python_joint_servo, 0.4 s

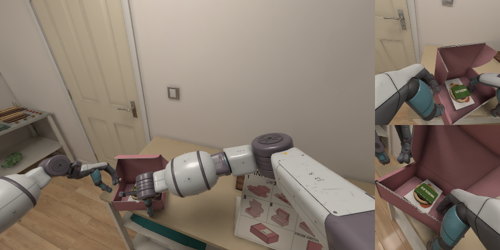R joints 87 18 -107 101 41 -75 102, 601 100 831, -15 2 -99, 98 -10 -16, 82, tips 21 6 154, 30 109 155, 6 109 155. L joints 48 56 -43 90 89 -56 14, 674 291 908, -29 -49 -82, -95 26 18, 34, tips 21 -31 153, 30 -85 155, 6 -85 154. Torso joints 541. Base. Camera 149 -13 1543, 85 -11 -52, -13 -99 0
right.servo_j([1.518, 0.320, -1.868, 1.754, 0.717, -1.312, 1.777])
right.gripper.move(0.082)
right.move_thumb(0.021, 0.006, 0.154)
right.move_index(0.030, 0.109, 0.155)
right.move_middle(0.006, 0.109, 0.155)
left.servo_j([0.846, 0.969, -0.759, 1.574, 1.557, -0.984, 0.236])
left.gripper.move(0.034)
left.move_thumb(0.021, -0.031, 0.153)
left.move_index(0.030, -0.085, 0.155)
left.move_middle(0.006, -0.085, 0.154)
torso.move(0.541)
base.move(0.000, 0.000, 0.000)

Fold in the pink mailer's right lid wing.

right.servo_j([1.510, 0.318, -1.865, 1.724, 0.764, -1.292, 1.744])
right.gripper.move(0.087)
right.move_index(0.030, 0.113, 0.154)
right.move_middle(0.006, 0.114, 0.157)
left.servo_j([0.854, 0.961, -0.758, 1.561, 1.560, -0.990, 0.228])
left.gripper.move(0.035)
left.move_index(0.030, -0.086, 0.155)
torso.move(0.540)
